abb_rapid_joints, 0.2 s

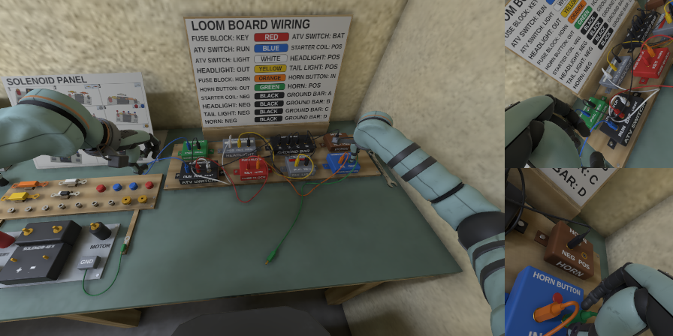R joints 42 52 -27 88 58 -100 85, 576 -391 65, -5 -9 -99, 87 -50 1, 10, tips 13 23 104, 13 56 105, 5 36 60. L joints 69 78 -54 127 90 -78 72, 458 198 202, 0 0 -100, -94 34 0, 12, tips 15 -22 91, 15 -56 91, 6 -36 62. Torso joints 280. Base. Head -5 43. Camera 121 -7 546, 66 -6 -74, -9 -100 1
T_ROB_R: MoveAbsJ [41.5,52.1,-27.2,88.0,58.4,-99.8,84.7], vmax, fine, tool0;
T_ROB_R: g_MoveTo 10.2;
T_ROB_R: Set_thumb [12.9,23.1,104.4];
T_ROB_R: Set_index [13.0,55.9,105.2];
T_ROB_R: Set_middle [5.5,35.8,59.9];
T_ROB_L: MoveAbsJ [69.4,78.1,-54.5,126.9,90.0,-78.1,72.1], vmax, fine, tool0;
T_ROB_L: g_MoveTo 11.8;
T_ROB_L: Set_thumb [14.5,-21.9,90.6];
T_ROB_L: Set_index [14.8,-56.3,91.2];
T_ROB_L: Set_middle [5.6,-36.3,62.1];
Set_torso [279.6];
Set_base [0.0,0.0,0.0];
Set_head [-4.9,43.0];

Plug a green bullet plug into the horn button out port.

T_ROB_R: MoveAbsJ [41.5,52.1,-27.2,87.9,58.3,-99.7,84.6], vmax, fine, tool0;
T_ROB_R: g_MoveTo 13.9;
T_ROB_R: Set_thumb [12.9,21.1,104.4];
T_ROB_R: Set_index [12.0,56.9,105.2];
T_ROB_R: Set_middle [5.5,36.8,63.9];
T_ROB_L: MoveAbsJ [69.4,78.0,-54.5,126.8,90.0,-78.2,72.1], vmax, fine, tool0;
T_ROB_L: g_MoveTo 11.7;
T_ROB_L: Set_thumb [14.4,-21.4,90.6];
T_ROB_L: Set_index [14.7,-56.4,91.1];
T_ROB_L: Set_middle [5.6,-36.3,62.2];
Set_base [0.1,0.2,0.0];
